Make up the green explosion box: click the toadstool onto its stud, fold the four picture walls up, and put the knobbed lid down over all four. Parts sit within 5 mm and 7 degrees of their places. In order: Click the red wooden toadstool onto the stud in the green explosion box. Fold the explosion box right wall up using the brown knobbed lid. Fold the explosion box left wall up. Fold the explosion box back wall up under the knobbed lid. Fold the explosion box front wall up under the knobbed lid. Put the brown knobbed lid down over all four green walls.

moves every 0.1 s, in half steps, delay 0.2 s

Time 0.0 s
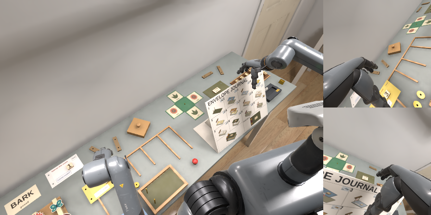C551 R600674439500600500470500595096t517487622i529606624m506607625r482607621e683638370 L439696335500600501530501405096t517513622i529394624m506393625r482393621e487706258

hold
R500496500 L500496500
R500484500e500484500 L500484500e500484500
R500468500e500468500 L500470500e502468499
R500456500e500458500 L500456500e500458500
R502450499e500456500 L501448497e495456503
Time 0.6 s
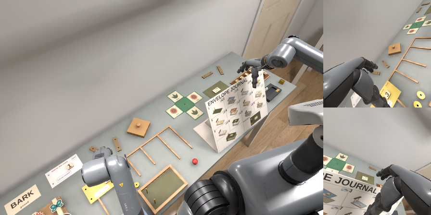C551 R600671439500600500470500595096t517487622i529606624m506607625r482607621e683636370 L439693335500600501530501405096t517513622i529394624m506393625r482393621e487704259

R500448500e500456500 L500448500e495456503
R500458500e500458500 L500458500e498458501
R500458500e500458500 L500458500e500458500
R500460500e500458500 L500460500e502458499
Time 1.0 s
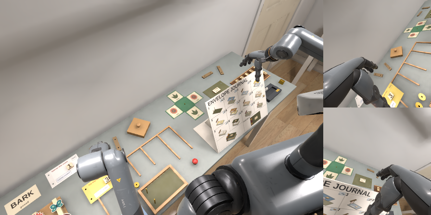C551 R600660439500600500470500595096t517487622i529606624m506607625r482607621e683627370 L439682335500600501530501405096t517513622i529394624m506393625r482393621e486695259

R500458500e500458500 L500458500e500458500
R500460500e500460500 L500460500e502460499
R500460500e500458500 L500460500e500458500
R499464498e502460499 L500464500e503460498
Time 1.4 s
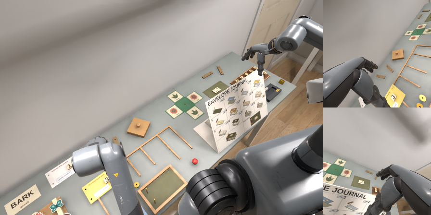C551 R600651439500600500470500595096t517487622i529606624m506607625r482607621e683618370 L439673335500600501530501405096t517513622i529394624m506393625r482393621e486686259

R501476497e502466499 L500476500e509466495
hold
hold
hold
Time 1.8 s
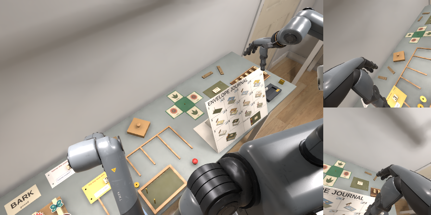C551 R600645439500600500470500595096t517487622i529606624m506607625r482607621e683609370 L439667335500600501530501405096t517513622i529394624m506393625r482393621e487677259

hold
hold
R500498500
Rr500498500
Rr502475501
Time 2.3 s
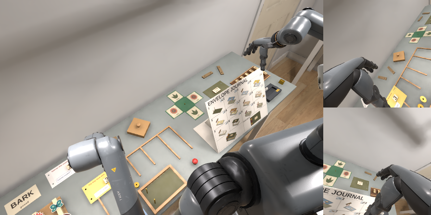C551 R600645439500600500470500595096t517487622i529606623m506607625r482607621e683609370 L439667335500600501530501405096t517513622i529394623m506393625r482393621e487677258

Rr505446485
Rr504441460
Rr502462447
Rr501486465
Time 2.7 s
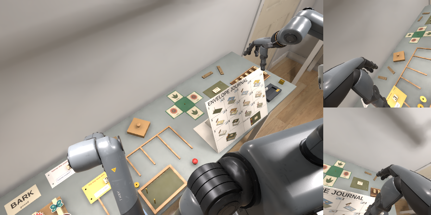C551 R600645439500600500470500595096t517487622i529606623m506607625r486565615e683609370 L439667335500600501530501405096t517513622i529394623m506393625r482393621e487677258

hold
Rr500500495
hold
Lt500504499i501495498m500498499
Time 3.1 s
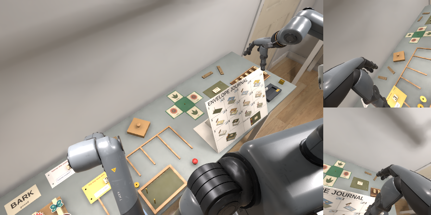C551 R600645439500600500470500595096t517487622i529606623m506607625r487539571e683609370 L439667335500600501530501405096t517513622i529394624m506393625r482393621e487677258

Rr500500499 Lt500512494i501491495m500491495r499495497
Lt500519489i502482489m500483489r499487492
Lt500519487i502481486m500482487r498484489
Lt500513490m500488491r498483487
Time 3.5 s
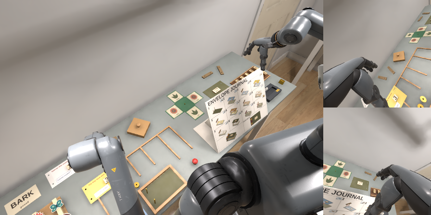C551 R600645439500600500470500595096t517487622i529606623m506607625r487540567e683609370 L439667335500600501530501405096t517521618i530389621m506388622r482390619e487677258

Li501492491m500491493
Lr499493494
Lt500501499m500497497
R499500498t500503501i500497501m500497500 Li500499499
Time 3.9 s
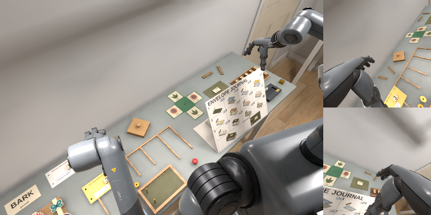C551 R600645439500600500470500595096t517487622i529606623m506607625r487540567e683609370 L439667335500600501530501405096t517536607i532371608m506371609r480372606e487677258

R492502486500494500500t500509502i499492501m500491500
R483508471500488500500t500512502i499489501m500488500
R468514449500478500500t500511501i499488500m500488500
R456518428500470500500t500511500i499489500m500488500
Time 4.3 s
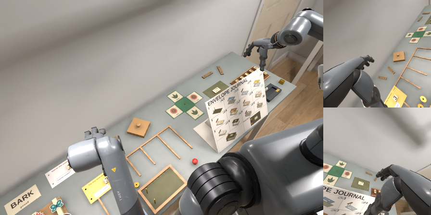C551 R599645437500600500467500594091t517493623i528600625m506601625r487540567e683609370 L439667335500600501530501405096t517537607i532370607m506369607r480370604e487677258

R449522416500464500500t500509500i499489500m500488500
R446522411500462500500t500510500i499488500m500488500
R445524412498462501500t500511500i499489500m500489500
R445524412498462501500t500510500i500495500m500495500
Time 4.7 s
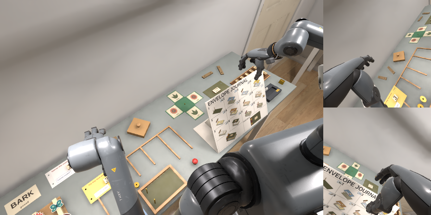C551 R589650421501600500446500584063t517506624i527585625m506585625r487540567e685609368 L439667335500600501530501405096t517537607i532370606m506369607r480370604e487677258

R447526415498464501500t500498500m500499500
R447528415500466500500t500507499i500494499m500494499r500500498
R445534421500470500500t500501500i500498500m500498500r500500499
R442544427498476501500t500504500
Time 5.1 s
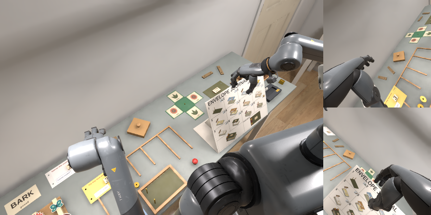C551 R577655402500600500425500566048t517513624i526578625m506578625r487540567e683612370 L439667335500600501530501405096t517537607i532370606m506369607r480370604e487677258

R441554433498482501500r500500501 L500500500
R442560439500486500500
R440564440501488502500
R440564440501488502500
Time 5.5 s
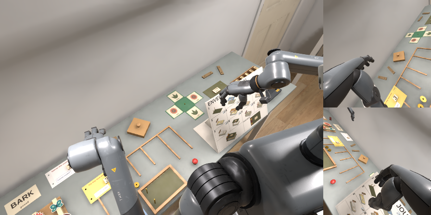C551 R564666387500600500415500553042t517517624i526576625m506576625r487540566e675622379 L439667335500600501530501405096t517537607i532370606m506369607r480370604e487677258

R440564440500488500500
R441564442498490501500
R444564442498490501500
R447566448501490502500
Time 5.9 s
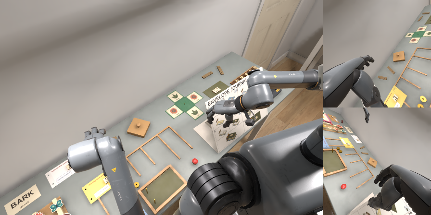C551 R551680374500600500411500545042t517517624i526576625m506576625r487540567e661635387 L439667335500600501530501405096t517537607i532370606m506369607r480370604e487677258

R455572459501490502500
R464578470
R471580478500496500500
R477580483500494500500e478544482
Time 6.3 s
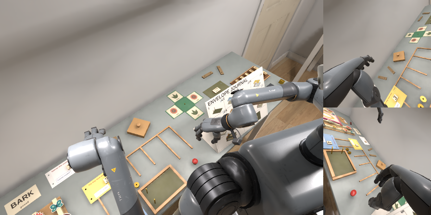C551 R540696364500600500408500538042t517517624i526576625m506576625r487540567e647646389 L439667335500600501530501405096t517537607i532370606m506369607r480370604e487677258

R478580485
R479572487499496503500
R486550492
R493530495
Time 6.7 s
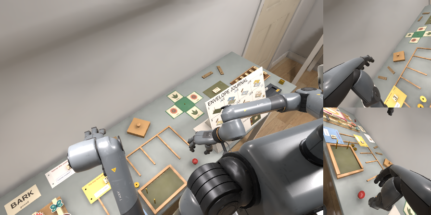C551 R535713360500600500406500535042t517517624i526576625m506576625r487540567e641656386 L439667335500600501530501405096t517537607i532370606m506369607r480370604e487677258

R498514497500500500500
R499506498
hold
hold
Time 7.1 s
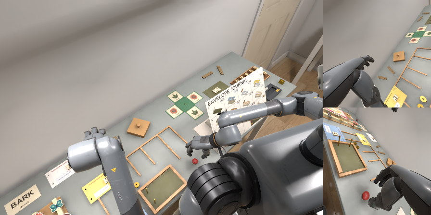C551 R533719359500600500406500534042t517517624i526576625m506576625r487540567e639659384 L439667335500600501530501405096t517537607i532370606m506369607r480370604e487677258

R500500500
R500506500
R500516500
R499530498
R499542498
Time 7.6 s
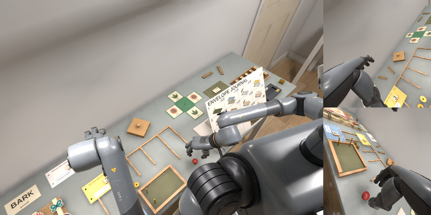C551 R533720359500600500406500534042t517517624i526576625m506576625r487540567e639659384 L439667335500600501530501405096t517537607i532370606m506369607r480370604e487677258

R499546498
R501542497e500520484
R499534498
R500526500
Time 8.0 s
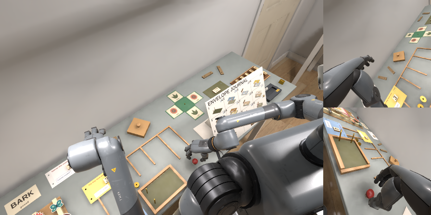C551 R533728358500600500406500534042t517517624i526576625m506576625r487540567e638662382 L439667335500600501530501405096t517537607i532370606m506369607r480370604e487677258

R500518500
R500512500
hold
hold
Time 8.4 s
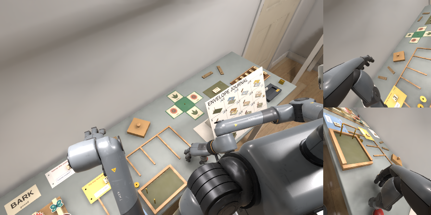C551 R533734358500600500406500534042t517517624i526576625m506576625r487540567e638665380 L439667335500600501530501405096t517537607i532370606m506369607r480370604e487677258

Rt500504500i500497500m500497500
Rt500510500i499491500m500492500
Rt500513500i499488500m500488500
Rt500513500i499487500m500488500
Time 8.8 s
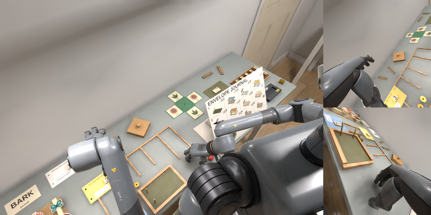C551 R533735358500600500406500534041t517518624i526575625m506576625r487540567e638665380 L439667335500600501530501405096t517537607i532370606m506369607r480370604e487677258

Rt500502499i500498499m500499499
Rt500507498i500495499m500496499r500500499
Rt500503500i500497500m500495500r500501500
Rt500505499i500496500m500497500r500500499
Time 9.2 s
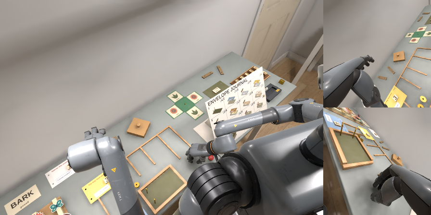C551 R533735358500600500406500534015t517531624i525562625m506564625r487540567e638665380 L439667335500600501530501405096t517537607i532370606m506369607r480370604e487677258

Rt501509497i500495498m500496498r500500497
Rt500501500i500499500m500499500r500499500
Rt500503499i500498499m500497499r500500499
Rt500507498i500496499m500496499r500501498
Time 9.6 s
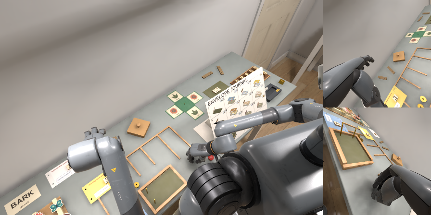C551 R533735358500600500406500534006t517537622i525558624m506560624r487540565e638665380 L439667335500600501530501405096t517537607i532370606m506369607r480370604e487677258

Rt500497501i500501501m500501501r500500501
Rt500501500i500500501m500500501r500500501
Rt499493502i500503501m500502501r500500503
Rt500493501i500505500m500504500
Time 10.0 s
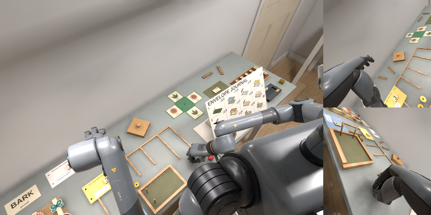C551 R533735358500600500406500534001t517540622i524557624m506558624r487540565e638665380 L439667335500600501530501405096t517537607i532370606m506369607r480370604e487677258

R502492499t500487501i501510500m500509500r500500501
R503480501t500484501i501514501m500514501
R504466502t500485500i501514500m500514500
R508456502500498500500t500490500m500509500
